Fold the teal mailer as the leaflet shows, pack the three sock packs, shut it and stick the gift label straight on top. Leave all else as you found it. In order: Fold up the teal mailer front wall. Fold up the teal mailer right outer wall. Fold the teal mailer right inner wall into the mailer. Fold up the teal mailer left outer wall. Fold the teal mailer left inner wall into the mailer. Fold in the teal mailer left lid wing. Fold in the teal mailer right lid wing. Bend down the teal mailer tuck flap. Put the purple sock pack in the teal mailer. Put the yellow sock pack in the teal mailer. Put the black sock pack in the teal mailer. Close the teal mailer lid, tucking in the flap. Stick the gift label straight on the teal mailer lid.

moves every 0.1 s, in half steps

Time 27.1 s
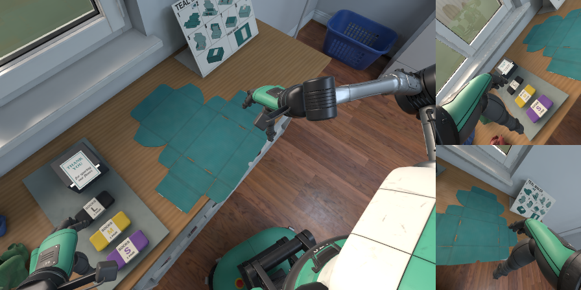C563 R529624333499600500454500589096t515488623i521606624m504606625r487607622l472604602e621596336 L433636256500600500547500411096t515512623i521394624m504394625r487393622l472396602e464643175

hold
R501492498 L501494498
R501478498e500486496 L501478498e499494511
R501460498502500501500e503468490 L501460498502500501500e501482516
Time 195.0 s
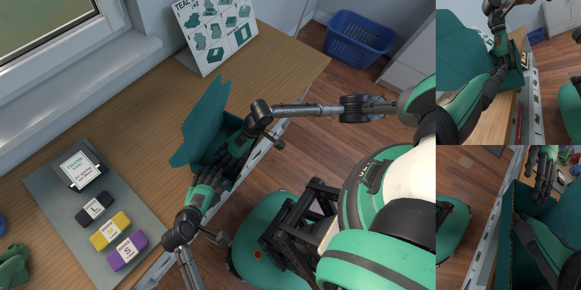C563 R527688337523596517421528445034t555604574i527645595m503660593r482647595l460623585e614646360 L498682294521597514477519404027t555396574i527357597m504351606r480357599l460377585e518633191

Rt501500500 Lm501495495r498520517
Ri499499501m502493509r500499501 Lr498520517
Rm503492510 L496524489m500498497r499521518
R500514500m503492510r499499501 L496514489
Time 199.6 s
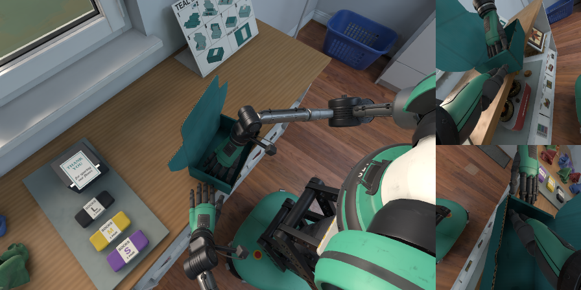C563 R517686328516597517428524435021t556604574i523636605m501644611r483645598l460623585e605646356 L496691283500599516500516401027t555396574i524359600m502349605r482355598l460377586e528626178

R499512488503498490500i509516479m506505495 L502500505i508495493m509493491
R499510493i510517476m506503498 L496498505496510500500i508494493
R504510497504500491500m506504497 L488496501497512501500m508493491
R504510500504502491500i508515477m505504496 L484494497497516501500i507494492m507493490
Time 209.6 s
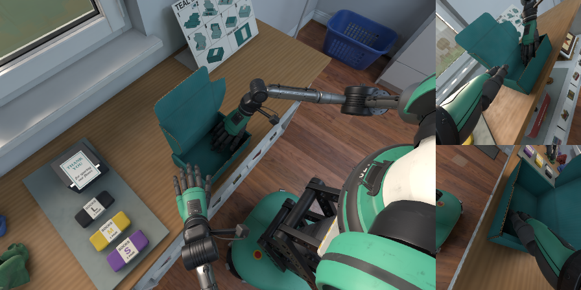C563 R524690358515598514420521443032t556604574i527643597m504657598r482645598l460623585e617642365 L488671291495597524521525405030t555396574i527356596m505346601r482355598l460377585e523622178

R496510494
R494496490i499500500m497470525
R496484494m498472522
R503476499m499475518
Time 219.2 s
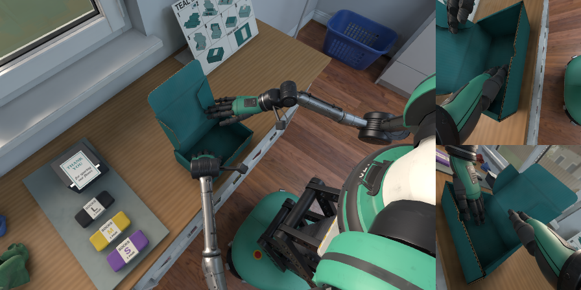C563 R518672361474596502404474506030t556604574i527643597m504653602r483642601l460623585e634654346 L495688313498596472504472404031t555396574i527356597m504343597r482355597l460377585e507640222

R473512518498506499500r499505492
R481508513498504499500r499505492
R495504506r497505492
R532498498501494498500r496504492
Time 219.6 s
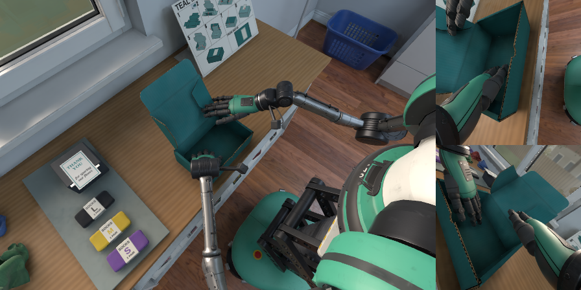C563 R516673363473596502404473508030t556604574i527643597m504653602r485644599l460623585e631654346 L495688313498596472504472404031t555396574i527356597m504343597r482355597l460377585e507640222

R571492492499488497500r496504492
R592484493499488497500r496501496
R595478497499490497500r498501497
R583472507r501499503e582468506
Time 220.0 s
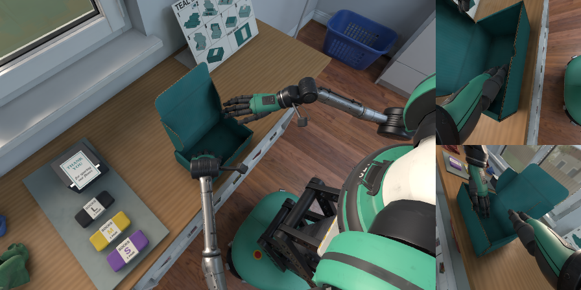C563 R532669362473596501404473502030t556604574i527643597m505653602r481647592l460623585e648650348 L495688313498596472504472404031t555396574i527356597m504343597r482355597l460377585e507640222

R568466515r502498505e565470507
R557458525e550470511
R547458527499502497500e540470513
R528472520
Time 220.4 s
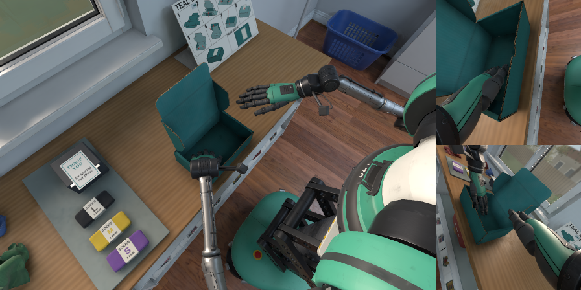C563 R545661366473596501404473502030t556604574i527643597m505653602r482645597l460623585e660644350 L495688313498596472504472404031t555396574i527356597m505343597r482355597l460377585e507640222

R509490509
Lm502529525
hold
hold
Rt511493504i499496505m500498502r500499501
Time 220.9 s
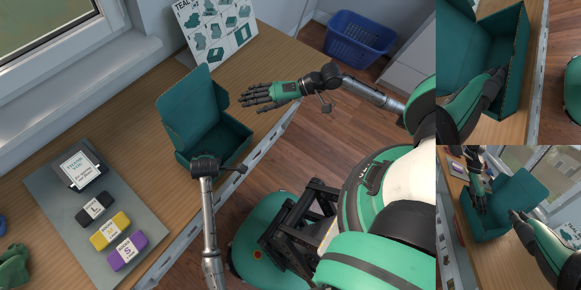C563 R546660367474596501404474502030t556604574i527643597m505653602r482645597l460623585e661643350 L495688313498596472504472404032t555396574i527356597m505343597r482355597l460377585e507640222

Rt523468520i498488513m500488510r501494506l501499501
Rt514437538i496473522m499473518r502487512l503497504
Rt480414546i496472520m499465519r504476518l507491511
Rt442412531m500472512r504474516l510483516
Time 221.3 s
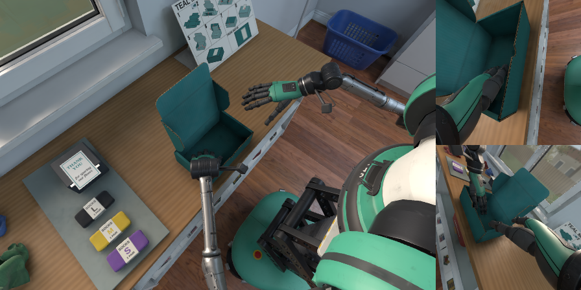C563 R547660367474597501404474502052t576563601i524626614m504635616r484636606l462621588e661642350 L495688313498596472504472404032t555396574i527356597m505343597r482355597l460377585e507640222

Rt448445515i498486507m500480507r503482510l508488511
Rt464468499m500488502r501485506l505493506
Rl502497502 Lm501529526
Rt494493498l501497502
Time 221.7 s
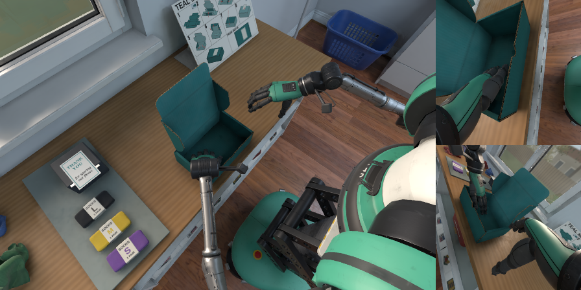C563 R547660367474597501404474502096t518490624i521606624m504607625r487609621l471606601e661642350 L495688313498596472504472404032t555396574i527356597m505343597r482355597l460377585e507640222

Rl501498501
Lm501530526
R495498502498500499500t499507501i500494501m500497500r500497500l501498501 Lm501531527
R487468505492508498500t499513501i500488501m500492500r500491500l501495503
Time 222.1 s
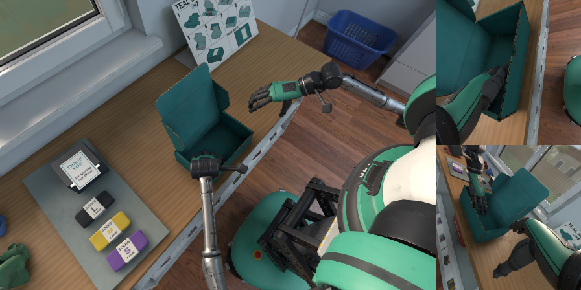C563 R547659366474597501403474502096t516489623i521605624m504606625r487607621l472604602e661643350 L495688313498596472504472404032t555396574i527356596m504342596r482355597l460377585e507640222

R477432507485516499500t499516501i500485501m500487500r500487500l501492505
R464410510480522499500t500513500i500487500m500487500r500488500l500493504
R458408509479522499500t500513500i500488500m500488500r500488500l500493503
R452412512478524500500t500513500i500488500m500488500r500488500l500492503
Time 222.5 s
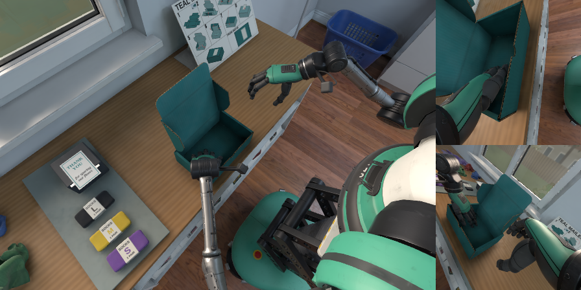C563 R540640367474596491405476521064t515508624i521585625m504589625r487590621l472594607e649644357 L495688313498596472504472404032t555396574i527356597m504342596r482355597l460377585e507640222

R447418514478524500500t500514500i500488500m500488500r500488500l500490502 Lm502531527
R440426514479526503500t500512500i500488500m500488500r500488500l500489501
R433432515479526503500t500510500i500488500m500488500r500488500l500487500
R424442519478524500500t500508500i500495500m500488500r500488500l500488500e394486522
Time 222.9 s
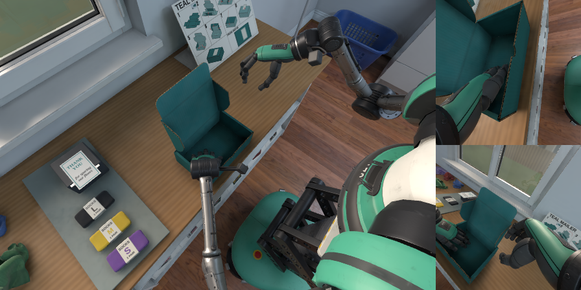C563 R527625369470593481411480541035t515523624i521570625m504574625r487575622l472579609e629643365 L495688313498596472504472404032t555396574i527356597m504342596r482355597l460377585e507640222

R417450525478522496500t500501500i500495500m500495500r500495500l500489500
R411460528478520494500t500502500m500495500r500495500l500495500
R409464532478518494500m500499500l500496500
R408470531480518495500t501511497i500494498m500497499
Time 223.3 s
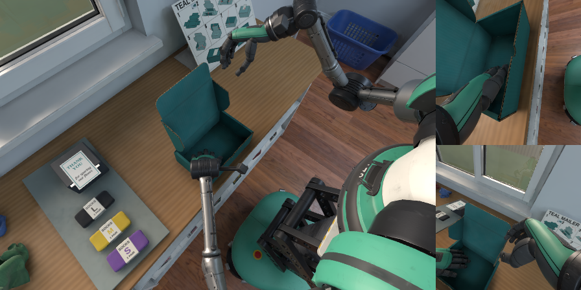C563 R510616373471591470417492555028t515525624i521567625m504568625r487569621l472571609e607636369 L495688313498596472504472404032t555396574i527356597m504342596r482355597l460377585e507640222

R405474528480518495500t500500499i500499500m500499500
R401482521481518498500t501508498i500496499m500497499
R399490512481518498500t499496502i500503501m500500501e430454493
R398502491487512498500t500502500i500499500m500499500e449450504
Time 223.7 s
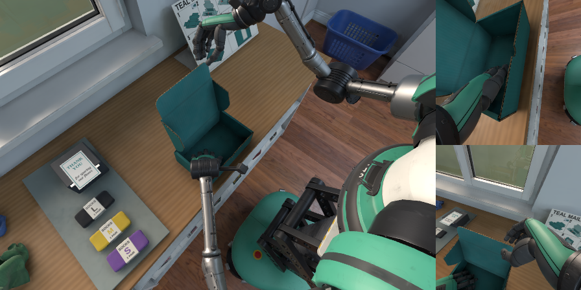C563 R490611375470587461424503565021t515530624i521565625m504567625r487568621l472570609e590626368 L495688313498596472504472404032t555396574i527356597m504342596r482355597l460377585e507640222

R404514474t499496502i500501501m500500501r500498500l500498500e466450510
R439534475t500500501i500499500m500498500r500495500l500495500e490480506
R477550487t501509498i500496499m500497499e513514500
R503562495t500502500i500498500m500498500r500499500l500499500
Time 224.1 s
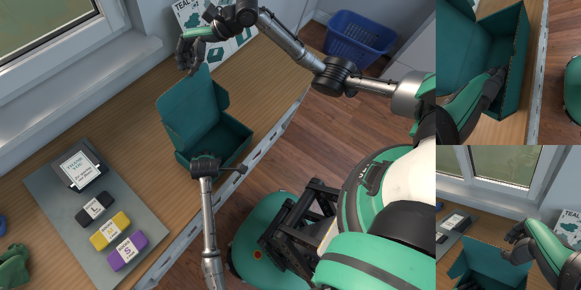C563 R481618370469587461425503566016t516532624i521563625m504565625r487564621l472566609e586621369 L495688313498596472504472404032t555396574i527356597m505342596r482355597l460377585e507640222

R509558495t500506499i500498500m500499500r500499500l500499500
R505540498t501513496i500493498m500496499
Rt503525490i499487495m500493497
R495504502t502519493i500490497m500494498r500497500l500497500
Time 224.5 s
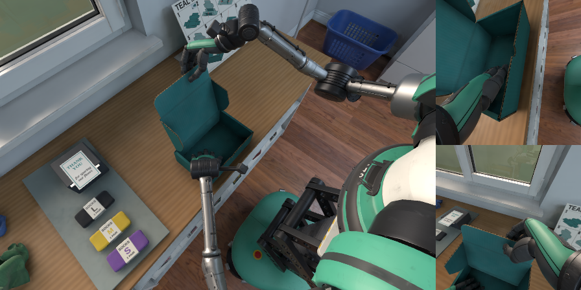C563 R482624369469587461425502566002t516543621i521558623m504561624r487563622l472565609e590626368 L495688313498596472504472404032t555396574i527356597m504342596r482355597l460377585e507640222

Rt499488503i500506502m500501501r500498500
Rt499487504m500500503r500495500l500495500
Rm500499502r500495500l500495500
Rm500496501r500495500l500495500
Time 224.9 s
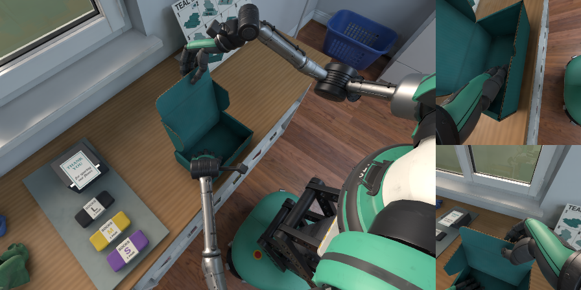C563 R482624369469587461425502566013t515533624i521563625m504559626r487559622l472560609e590626368 L495688313498596472504472404032t555396574i527356597m504342596r482355597l460377585e507640222

Rm500495499r500495500l501495500
Rm500495500r500495500l501495500
Rm500495500r500495500l500495500
Rm500495500l500497500
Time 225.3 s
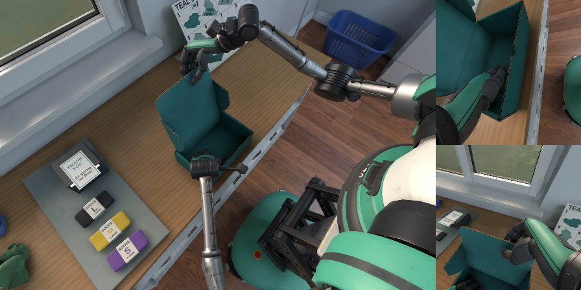C563 R482624369469587461425502566012t515532624i521563625m504553625r487552622l472554609e590626368 L495688313498596472504472404032t555396574i527356597m504342596r482355597l460377585e507640222

Rt501512497i500494499m500498499r500501500l500501500
Rt500502500i500499500m500498500r500499500l501500500
Rt500504500i500496500
Rt499496501i500497500m500500501l500499500
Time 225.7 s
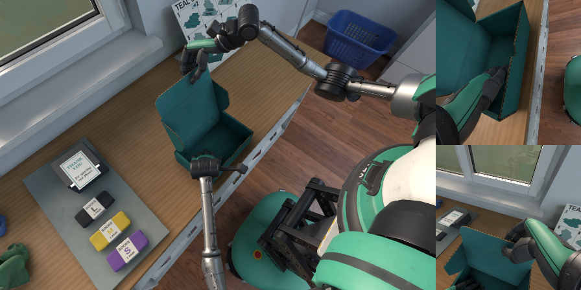C563 R482624369469587461425502566005t515535624i521560625m504551626r487551622l473553609e590626368 L495688313498596472504472404032t555396574i527356597m504342596r482355597l460377585e507640222

Ri500496500
Ri500496500m500501499
Rt500499500i500496500
Ri500496500
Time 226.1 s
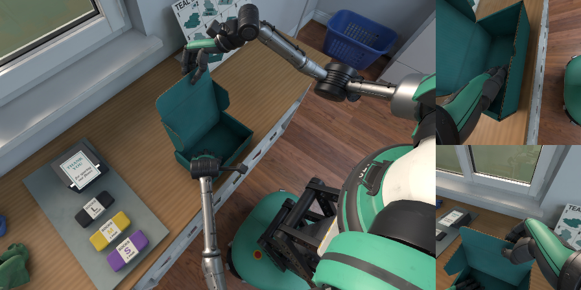C563 R482624369469587461425502566006t515533624i521555625m504552625r487551622l473553609e590626368 L495688313498596472504472404032t555396574i527356597m504342596r482355597l460377585e507640222

Ri500495500
Rt500505499i500498500
Rt502519494i500493496m500496498
Rt500505500i500498500m500498500
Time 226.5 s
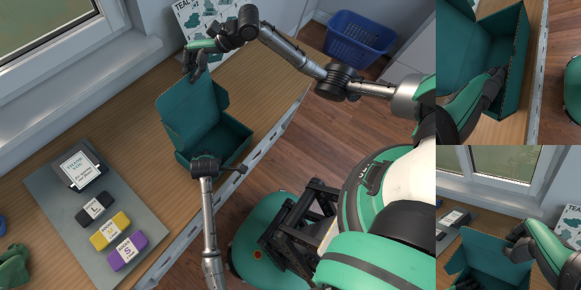C563 R482624369469587461425502566000t515538623i521552625m504551624r487551622l473553609e590626368 L495688313498596472504472404032t555396574i527356597m504342596r482355597l460377585e507640222

Rt501507498i500495498r500496500l500496500
Rt502517493i499487495m501495498
Rt504530485i498481490m501492495
Rt504531484r502494497
Rt504531485i497480491m500492496l501498499
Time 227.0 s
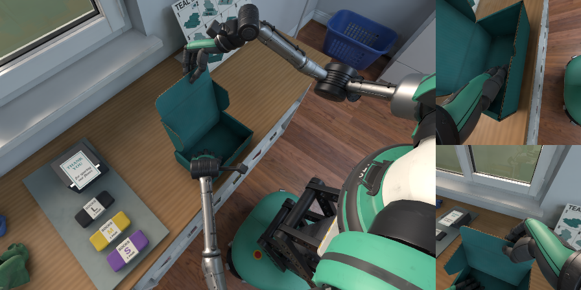C563 R482624369469587461425502566000t516538623i522551625m504550624r487549622l472550609e590626368 L495688313498596472504472404032t555396574i527356597m504342596r482355597l460377585e507640222

Rr502494497
hold
Rr501495497
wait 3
R494504504
Lm501531527
R494504504
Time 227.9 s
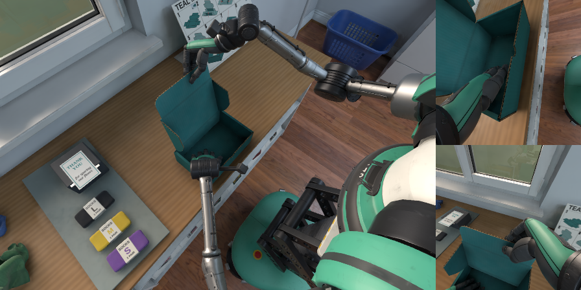C563 R482624369469586461424502565000t516538624i522550625m503549624r488548622l472549609e590626368 L495688313498596472504472404032t555396574i527356597m504342596r482355597l460377585e507640222

hold
hold
R498504499509502509500
R502504496519502520500
R505506494524500525500t503531485i497480490r500496498
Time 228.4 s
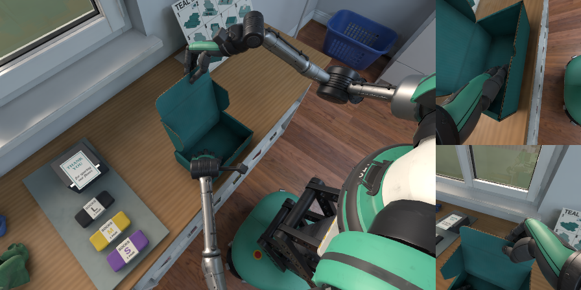C563 R482624369460586468425490566000t516538624i522551626m503549624r488548621l472549609e593628368 L495688313498596472504472404032t555396574i527356597m504342596r482355597l460377585e507640222

R505506494524500525500
R506508492522500524500
R507508490521500526500
R507510490523500526500
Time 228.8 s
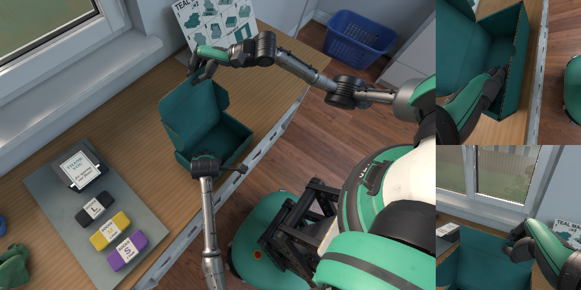C563 R484624367445581481429466562000t516538624i522551626m503549624r487547621l473549609e601635367 L495688313498596472504472404032t555396574i527356597m504342596r482355597l460377585e507640222

R507510490524500525500
R508510488524500525500i497478489m502493496r501497499
R508512488525500525500
R509514486525500527500
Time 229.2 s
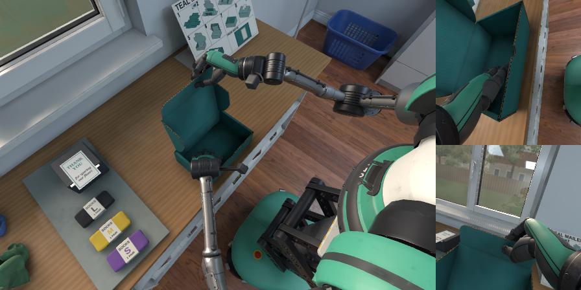C563 R487624366433573492436447556000t516538624i521552626m505549624r487547621l473549609e610641364 L495688313498596472504472404032t555396574i527356597m504342596r482355597l460377585e507640222

R511518485523500526500
R513522482522500524500
R513528482522500524500
R510532485522502524500 Lm502532527
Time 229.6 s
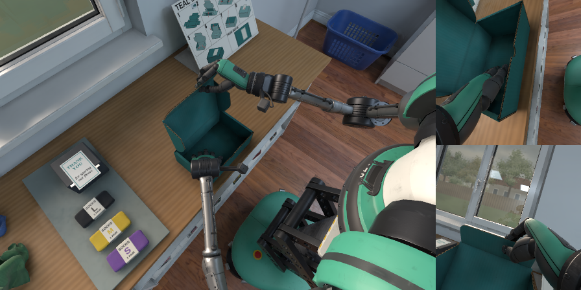C563 R490625363420560503447428546000t516539623i521552626m505550625r487548622l473549609e619648357 L495688313498596472504472404032t555396574i527356597m504342596r482355597l460377585e507640222

R505538489522502524500
R498542495520500523500t502529485i498478488r501495498l501499500
R494548499518500522500 Lm503531526
R492552503517502519500
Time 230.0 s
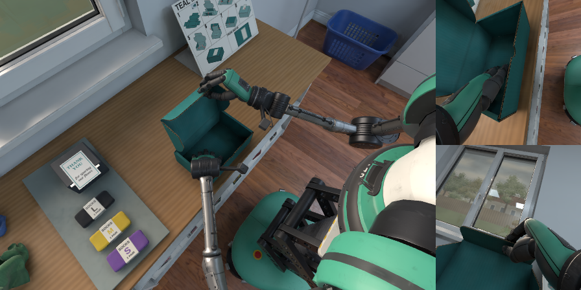C563 R492630361410542512463412532000t515539623i521551625m505551625r487550623l472550610e624655343 L495688313498596472504472404031t555396574i527356597m504343597r482355597l460377585e507640222

R492556503517502519500i498479489r502493496l502498499 Lm503531526
R491560505517500519500
R491562505514500518500i498481491r502491495
R494550504506502510500
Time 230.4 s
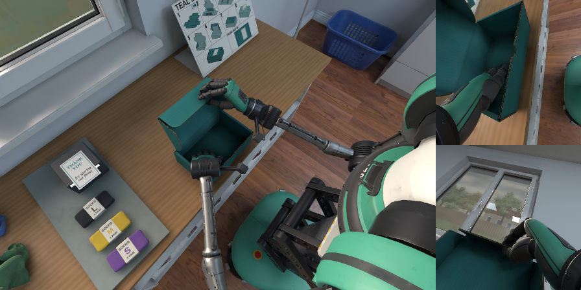C563 R491636361405528516476405520000t514537624i521549624m505551625r487552623l473551610e620659321 L495688313498596472504472404031t555396574i527356597m504343597r482355597l460377585e507640222

R494534504499502502500i498484492r502490495l501498499
R494528504495500497500
Rt506533484r502491496l500497499 Lm503530526
hold
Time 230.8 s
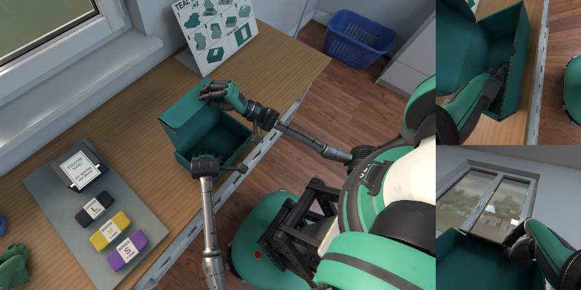C563 R491637361405524518479404518000t514537624i521549625m505552625r487553623l472552610e618659317 L495688313498596472504472404032t555396574i527356597m504343597r482355597l460377585e507640222

R495520502493500492500t504525489i499487494m499493496r501494497l500498499
R496504500484498483500t501509497i500496498m500497499r500498499l500499500
R496484498473498474500t500499500i500501500m501500500r500501500l501500500
R501468494468498469500t500499500m501501500l500501500
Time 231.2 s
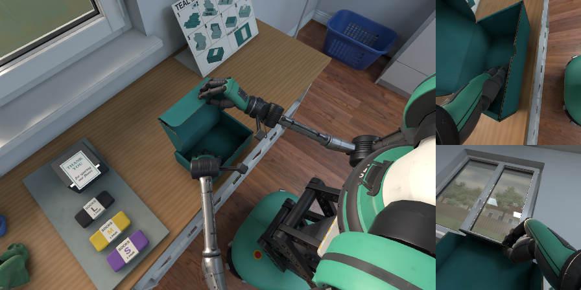C563 R492634361408536514468409527001t513535624i521550625m505552625r486554623l473552610e622659326 L495688313498596472504472404032t555396574i527356597m504343597r482355597l460377585e507640222

R505458489468500469500t500499500i500502500m500502500r500502500l500502500
R509458486474500472500t500498500i500502500m500503500r500503500l500503500e515454631
R511460485481498475500t501494500i500510501m500507500r501507500l500508500 Lm502531526
R513462486484498479500t501490500i500515500m500512500r501513500l499515500
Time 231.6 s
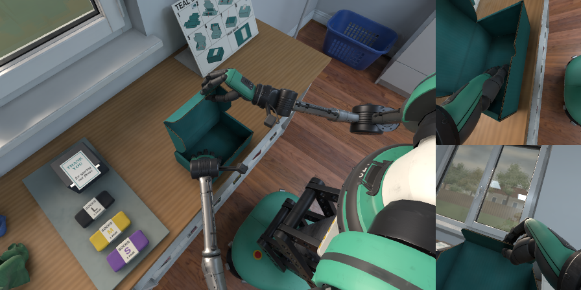C563 R495626357416554507453422541010t514532624i521556626m505557625r487559623l473558610e626651352 L495688313498596472504472404032t555396574i527356597m505343597r482355597l460377585e507640222

R517462488484500481500t501490500i500515500m499513500r501510499l500514500 L503536484
R524468500487500485500t501494500m499510500r500508499l501507499 L504524491m502533527
R529474518490500489500i500505500r500504499l501506499 L508508502m502530526
R534482532493498492500 L509494509m502530525
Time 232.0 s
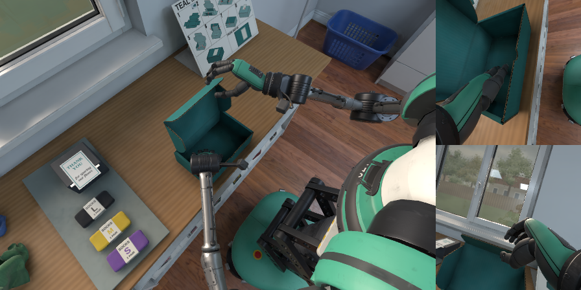C563 R500620357421562502447430547029t515524624i521568625m505569625r487568622l473568609e626646361 L496687314499595470504470405030t555396574i527356597m504346601r482355597l460377585e507640224

R536486535496498494500 L509482509m503529523
R538490536498500495500l499501500 L509472504
R536490535497500496500 L509464500486500498500m503522515
R535494534497500496500 L507454490496496498500m502512507
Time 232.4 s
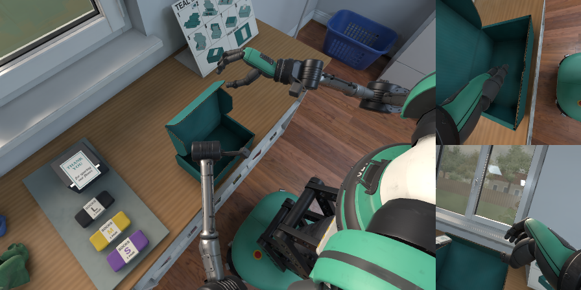C563 R508617366424565500444433549030t515524624i521569625m504569625r487570622l472572609e634641367 L497679316501593462504462407015t555396574i527356597m506375624r482355597l460377585e505640230

R533494533497500496500e542466524 L506444483510494498500m499489493
R525496525497500496500 L508446470516492499500m498477484
R516496517497500496500 L511454463521492499500m498479484
R507500508 L509468458524494500500m499486489
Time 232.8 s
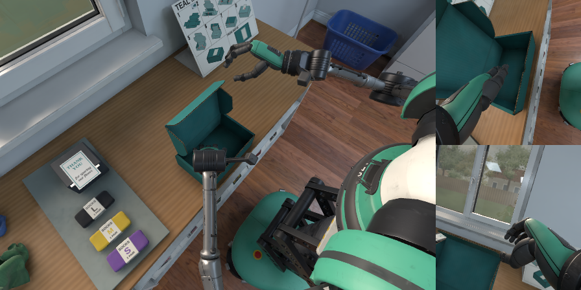C563 R513617371425566499442436550030t515524624i521569625m504569625r487570622l472572609e641635371 L499670312502596473509473404025t555396574i527356597m505356611r482355597l460377585e505638220

L508482455526494501500m499491491
L505492453528494502500
L503498453528494502500m500499498
L496504449528492502500m500501500
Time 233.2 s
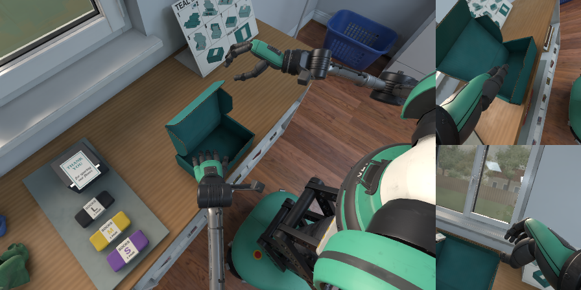C563 R513617371425566499442436550030t515524624i521569625m504569625r487570622l472572609e642635371 L500667302500600495513495401028t555396574i527356597m504350607r482355597l460377585e510633200

L489508444526490501500m500497496
L474508434517486501500
L462506426506480501500
L455502423500476500500e533440440
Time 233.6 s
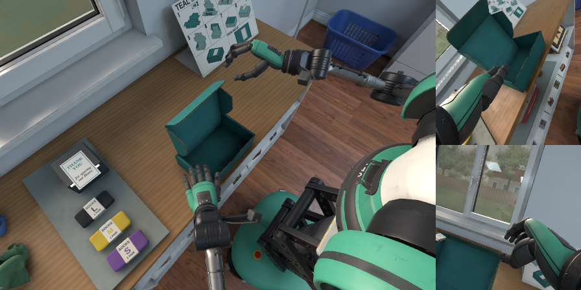C563 R513617371425566499442436550030t515524624i521569625m504569625r487570622l472572609e642635371 L494668289499600506525506403028t555396574i527356597m504350607r482355597l460377585e515617181

L449502425497476501500m500496495e552476452
L444502427496478500500
L441500429496480500500
L438500435496482500500
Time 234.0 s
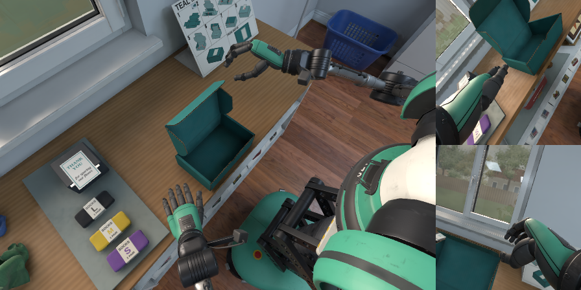C563 R513617371425566499442436550030t515524624i521569625m504569625r487570622l472572609e641635372 L484668274498600505539506408028t555396574i527356597m504350606r482355597l460377585e526614173

L434502439496482500500m500501500
L431502445496482498500m500497496
L428500450496482498500
L425500457496482498500
